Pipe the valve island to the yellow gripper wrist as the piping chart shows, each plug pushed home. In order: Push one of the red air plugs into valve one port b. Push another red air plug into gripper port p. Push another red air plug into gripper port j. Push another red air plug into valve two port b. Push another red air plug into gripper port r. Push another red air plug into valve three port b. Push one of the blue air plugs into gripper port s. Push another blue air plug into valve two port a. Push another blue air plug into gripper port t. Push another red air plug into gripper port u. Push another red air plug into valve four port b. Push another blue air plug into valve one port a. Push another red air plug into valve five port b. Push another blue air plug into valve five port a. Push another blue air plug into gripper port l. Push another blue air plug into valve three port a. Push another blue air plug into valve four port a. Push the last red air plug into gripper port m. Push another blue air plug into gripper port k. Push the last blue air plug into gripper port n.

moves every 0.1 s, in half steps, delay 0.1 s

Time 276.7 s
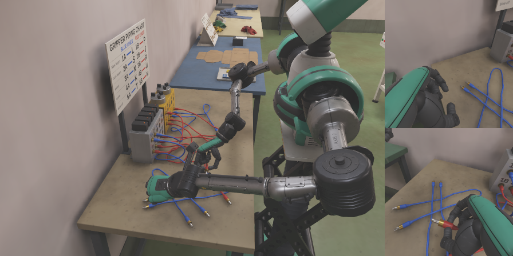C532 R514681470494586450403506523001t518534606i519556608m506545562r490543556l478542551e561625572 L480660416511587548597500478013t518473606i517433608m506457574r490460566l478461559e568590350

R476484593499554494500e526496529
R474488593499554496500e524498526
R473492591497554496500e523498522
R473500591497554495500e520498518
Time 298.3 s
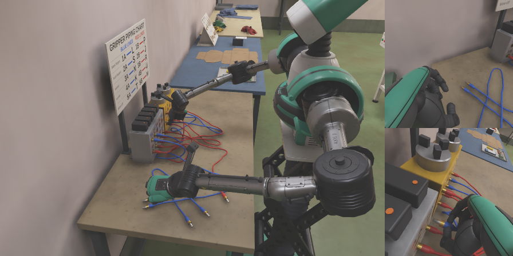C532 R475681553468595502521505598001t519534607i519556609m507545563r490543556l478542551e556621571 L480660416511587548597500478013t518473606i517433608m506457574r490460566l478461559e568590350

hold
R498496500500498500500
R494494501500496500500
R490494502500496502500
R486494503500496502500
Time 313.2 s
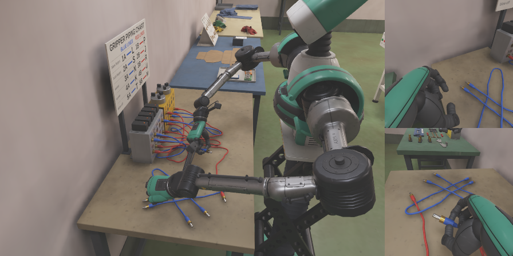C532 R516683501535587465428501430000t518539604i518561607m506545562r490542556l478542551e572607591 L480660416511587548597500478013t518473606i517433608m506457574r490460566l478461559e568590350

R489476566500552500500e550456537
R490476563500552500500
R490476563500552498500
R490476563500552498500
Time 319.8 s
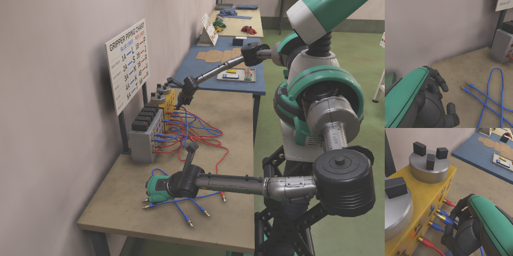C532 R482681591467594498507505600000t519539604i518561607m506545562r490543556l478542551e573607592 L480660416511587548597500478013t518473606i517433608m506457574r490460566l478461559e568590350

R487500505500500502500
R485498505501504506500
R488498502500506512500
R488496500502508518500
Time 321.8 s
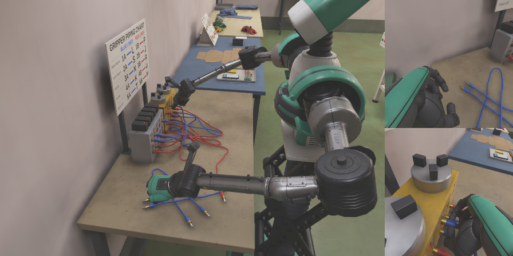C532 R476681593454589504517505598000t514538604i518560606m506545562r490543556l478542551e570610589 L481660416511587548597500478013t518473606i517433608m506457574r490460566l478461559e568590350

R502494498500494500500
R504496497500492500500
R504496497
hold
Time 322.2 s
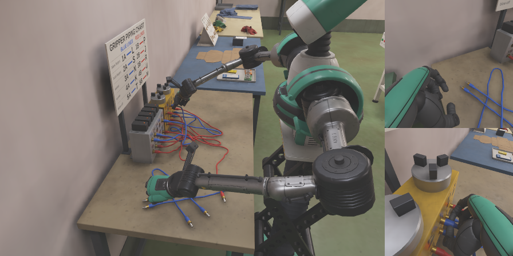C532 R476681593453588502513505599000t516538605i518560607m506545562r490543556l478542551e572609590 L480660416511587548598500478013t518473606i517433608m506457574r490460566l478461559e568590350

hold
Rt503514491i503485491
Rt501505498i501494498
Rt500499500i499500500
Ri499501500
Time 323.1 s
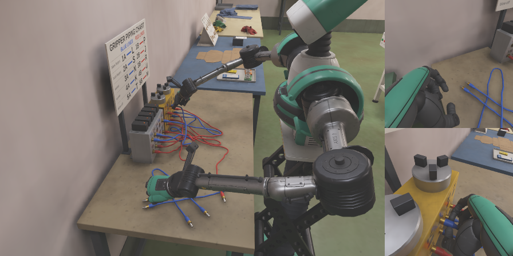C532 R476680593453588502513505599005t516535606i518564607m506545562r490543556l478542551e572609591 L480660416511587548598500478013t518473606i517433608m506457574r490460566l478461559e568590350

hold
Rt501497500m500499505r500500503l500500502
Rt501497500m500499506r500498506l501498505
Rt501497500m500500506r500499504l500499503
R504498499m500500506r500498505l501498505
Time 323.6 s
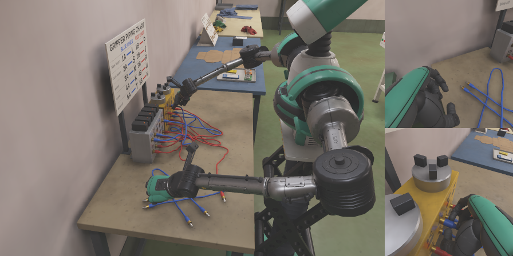C532 R476680593453588502513505599008t517532606i518564607m506544568r490542561l478540555e572609591 L480660416511587548597500478013t518473606i517433608m506457574r490460566l478461559e568590350

R510492498500496502500t501498501m500499505r500499504
R520484496501494504500m500499504r500498503
R535470493501490506500r500500502l500500502e542476528
R548460486502484508500t500497500i500502500m500500501r500500502e558468535
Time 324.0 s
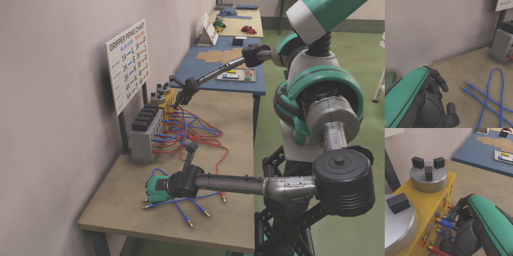C532 R481677592451587500508505600009t518530607i518564607m506543573r490540565l479539558e577606594 L480660416511587548597500478013t518473606i517433608m506457574r490460566l478461559e568590350

R555458469500476508500m500500501
R550464445500466508500
R536478415501456504500
R523492391502450500500
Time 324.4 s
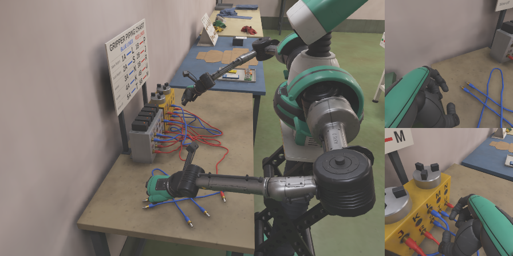C532 R491669580448584488485504599013t518527606i518566607m506543574r490540566l478539559e590602600 L480660416511587548597500478013t518473606i517433608m506457574r490460566l478461559e568590350

R514498377502446498500
R513500373502444498500e493500497
R513502373502444498500e485500495
R513500373502446498500
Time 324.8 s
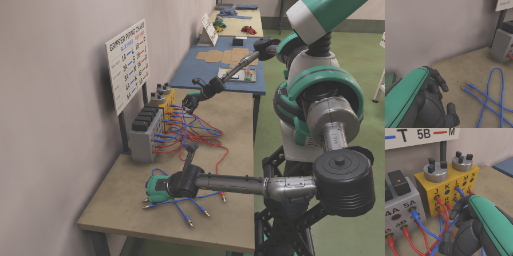C532 R495669549459586468443503582013t518527606i518566607m506543574r490540566l478539559e589602599 L480660416511587548597500478013t518473606i517433608m506457574r490460566l478461559e568590350

R513500373502444498500
R513500373502444500500
R511502373502444500500e458510482
R511506371502446500500e449510478
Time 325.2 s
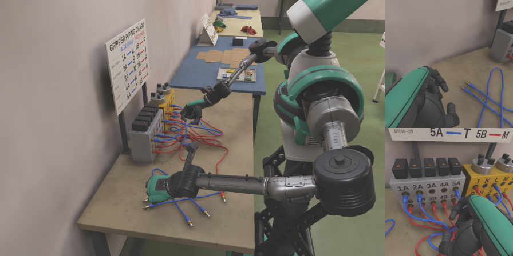C532 R498669525473587458418503557013t518527606i518566607m506543574r490540566l478539559e582605596 L480660416511587548597500478013t518473606i517433608m506457574r490460566l478461559e568590350

R511510373502446500500e443512473
R511516373500446500500e440516465
R510520376500446502500e436516458
R511522373500446502500e433514450
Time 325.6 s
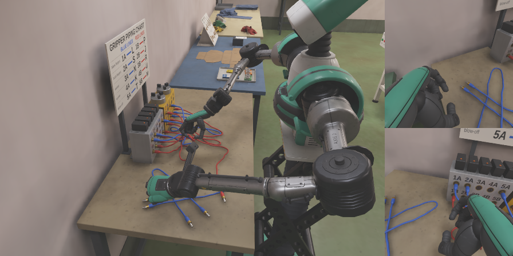C532 R502673497492587451402502520013t518527606i518566607m506543574r490540566l478539559e569608589 L480660416511587548597500478013t518473606i517433608m506457574r490460566l478461559e568590350

R511524373500446500500e431512442
R511524373500446500500e427504433
R509524374498446502500e425496423
R511524373498446502500
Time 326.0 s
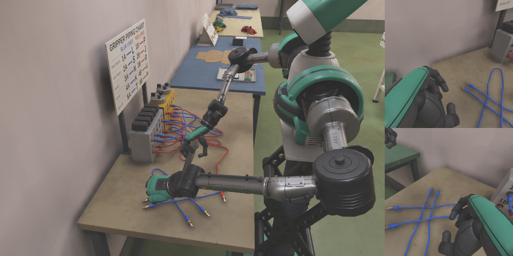C532 R506679467513587452403501475013t518527606i518566607m506543574r490540566l478539559e554609575 L480660416511587548598500478013t518473606i517433608m506457574r490460566l478461559e568590350

R511524373498448500500
R510524376500450500500e427462380
R507532393500456500500e441462379
R504538418500466502500e462478393
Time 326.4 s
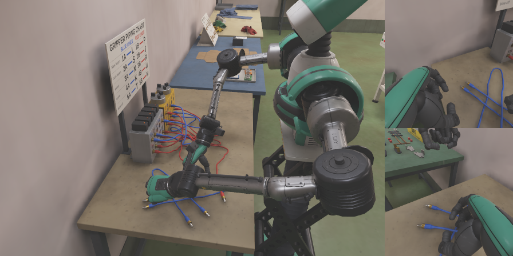C532 R509684445528587459416501446013t518527606i518566607m506543574r490540566l478539559e539603551 L480660416511587548598500478013t518473606i517433608m506457574r490460566l478461559e568590350

R500550451498480502500e486514429
R498554480498492502500e503542465
R497548496e510546488
R498530502e509534496
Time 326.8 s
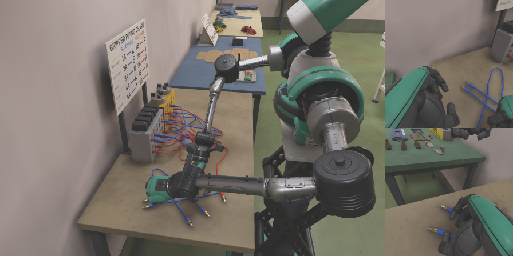C532 R510695438531587461422500438013t518527606i518566607m506543574r490540566l478539559e538608540 L480660416511587548597500478013t518473606i517433608m506457574r490460566l478461559e568590350

R498516502500500500500e506520501
Re502508502
hold
R500500500
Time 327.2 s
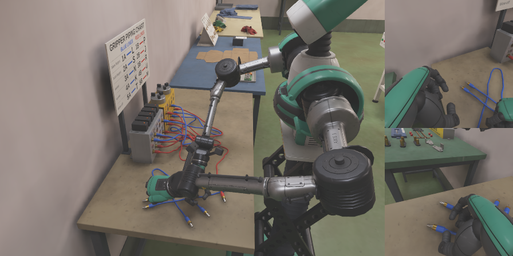C532 R510697439531587461422500438013t518527606i518566607m506543574r490540566l478539559e539610540 L480660416511587548598500478013t518473606i517433608m506457574r490460566l478461559e568590350

R500500500
R502508498
R505516493500498500500e504514489
R510526488500496500500e507524484
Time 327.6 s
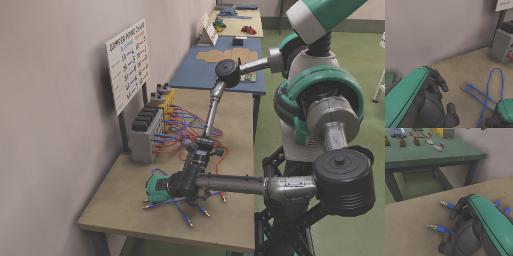C532 R510699438531587461422500437013t518527606i518566607m506543574r490540566l478539559e539612539 L480660416511587548597500478013t518473606i517433608m506457574r490460566l478461559e568590350

R509530484500494500500e509530482
R508532488e509532484
R503528493500498500500t500503500i500498500e510528490
R502518498t500505500i500495500e509522494
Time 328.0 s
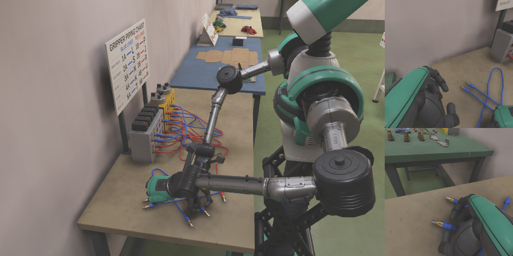C532 R512705435532587462424500435012t518528606i518566607m506543574r490540566l478539559e541618536 L480660416511587548597500478013t518473606i517433608m506457574r490460566l478461559e568590350

R502514500e510520498
Ri501495500e509516502
Ri501495500
Rt499501500
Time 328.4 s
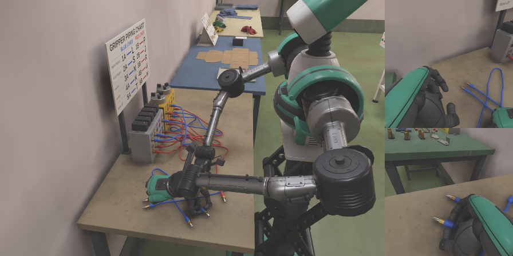C532 R512706435532587462424500435005t518532606i518560608m506543574r490540566l478539559e543621536 L480660416511587548598500478013t518473606i517433608m506457574r490460566l478461559e568590350

Rt499502500i499501500
Rt499502499i500497499
Rt501511495i502489494m500500498r500500498l501500498
Rt502518490i504481489m500500497r500500497
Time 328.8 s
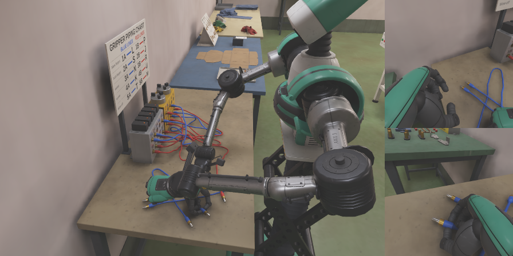C532 R512706435532587462424500435001t518534605i519557607m507543573r490540565l479539558e542621536 L480660416511587548597500478013t518473606i517433608m506457574r490460566l478461559e568590350

R502498502t502521488i504480487m500500497l501500497e505510505
R502490502m500500497r500500497e506510511
R502470502t502519490i504482489m500500497r500500497l501500498e502500518
R500450502t502515492i503485491m500500497l500500498e495486524
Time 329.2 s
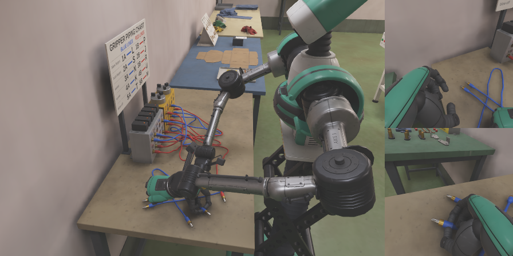C532 R512702435532587462424500435000t518535606i519557608m507544569r490540561l479539556e543622538 L480660416511587548597500478013t518473606i517433608m506457574r490460566l478461559e568590350

R499432504500502498500t501511495i502489494m500500497r500500497l500500498
R498424511502506498500t501509495i502490495m500500497l500500498
R497430525502518498500t501512494i503488493m500500497r500501497l500501498
R494444542502532498500t501514492i503486491m500500497r500501497l500501498
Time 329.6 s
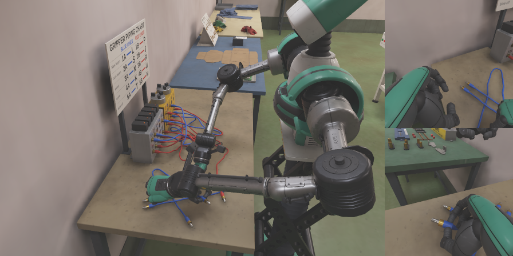C532 R511689438531587461420501440001t518534606i518557608m507544566r490540559l479540553e542617547 L480660416511587548597500478013t518473606i517433608m506457574r490460566l478461559e568590350

R487458558501544496500t502517491i504484490l500501498
R485466568501550496500t502519489i504483488m500501498r500501498
R484472573501552496500t502520488i504481487l500501499
R484472571501554496500t503521487i505480486m500501499r500502499
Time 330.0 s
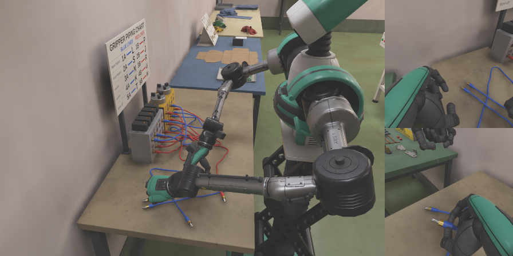C532 R507681451517587453404504471001t518535606i519557608m507544563r490541556l478541551e550622560 L480660416511587548597500478013t518473606i517433608m506457574r490460566l478461559e568590350

R484472571501554496500
R484472571501554494500
R484472571501554494500e522504528
R486472570501554494500e517500523
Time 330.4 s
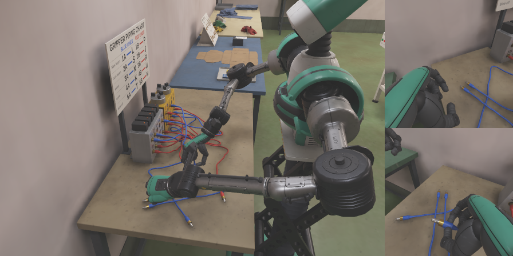C532 R503674466501586450401507511001t518535606i519556608m507545563r490543556l478542551e557624568 L480660416511587548597500478013t518473606i517433608m506457574r490460566l478461559e568590350

R486472570499554494500e514500520
R485474568499554494500e513502514
R485482568499554494500e510504508
R483488569499552494500e509504506
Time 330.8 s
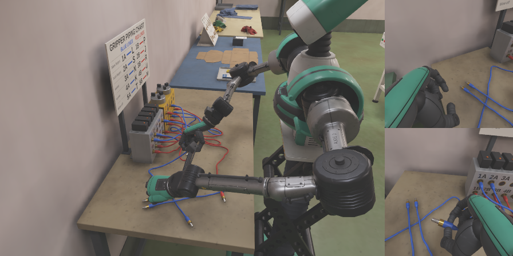C532 R498668483482586452416511553001t518535606i519556608m507545563r490543556l478542551e560624572 L480660416511587548597500478013t518473606i517433608m506457574r490460566l478461559e568590350

R483496569499552496500e509506502
R485500568499554496500e506508499
R485502568497554495500e504508497
R483502569497554495500e503510495
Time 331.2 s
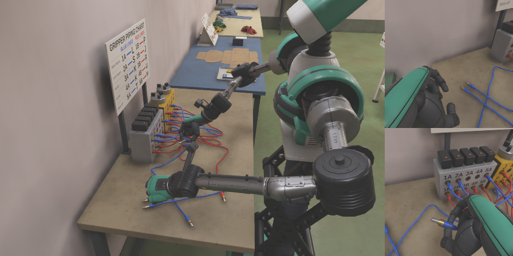C532 R494667496468585459439514578001t518535606i519556608m507545563r490543556l478542551e562626573 L480660416511587548597500478013t518473606i517433608m506457574r490460566l478461559e568590350

R483502567497554496500t502519488i504482487e501508494
R483502567495554497500t502520488i504481487e500508492
R483502567495554497500t503521487i505480486e498508492
R483500569496554499500t502517490i504483489r499501499e498506490
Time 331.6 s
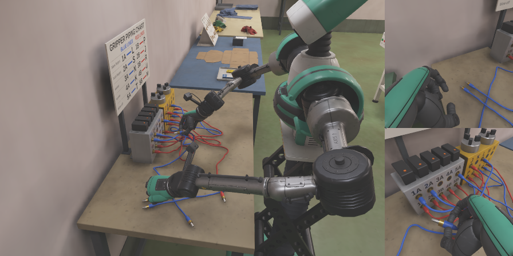C532 R489668511456585471474519595001t518535606i519557608m507545563r490543556l478542551e562628572 L480660416511587548597500478013t518473606i517433608m506457574r490460566l478461559e568590350

R483500567496554499500t502514492i503486491e496506491
R479502566496552499500t501510495i502490494m500501499l500501499e493504487
R471508557498544498500
R460512547498536500500t501510495
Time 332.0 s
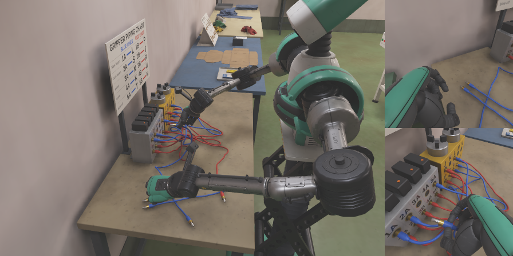C532 R483669527448585488513522597002t518534606i518557608m507546562r490544555l478543550e561629569 L480660416511587548598500478013t518473606i517433608m506457574r490460566l478461559e568590350

R449524533500524500500
R445532519500512500500t501512494i503488493m500499501r500500501l501499501
R455538511t501514492i503486491
R469538506500502502500t502516491i504484490
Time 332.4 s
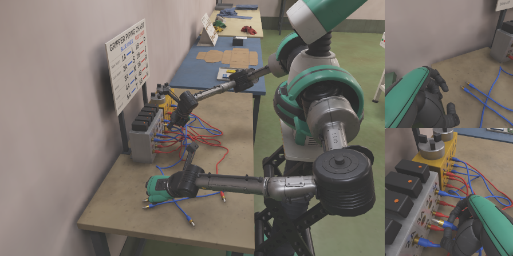C532 R472676531448585493522522595001t518534606i518557608m507545563r490543556l478542551e557629563 L480660416511587548598500478013t518473606i517433608m506457574r490460566l478461559e568590350

R484532503t502518489i504483488
R492522500t502520488i504481487
R496512501i504482487
Rt501515492i503485491m500501499r500500499l500501499
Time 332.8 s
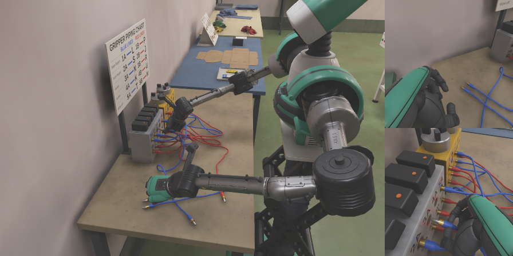C532 R471680531447585493523522595001t518535606i519557608m507545563r490543556l478542551e557631561 L480660416511587548597500478013t518473606i517433608m506457574r490460566l478461559e568590350

Rt501511495i502489494
Rt501510495i502490494
hold
Rt501510495l500499500
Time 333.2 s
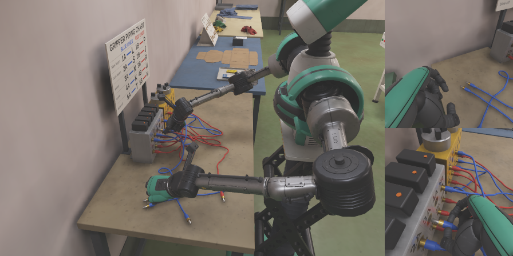C532 R470680531447585493522522595002t518534606i520557608m507546562r490543555l478543550e557631561 L480660416511587548597500478013t518473606i517433608m506457574r490460566l478461559e568590350

hold
hold
R502498500499500496500e494492501
R502496500498500490500
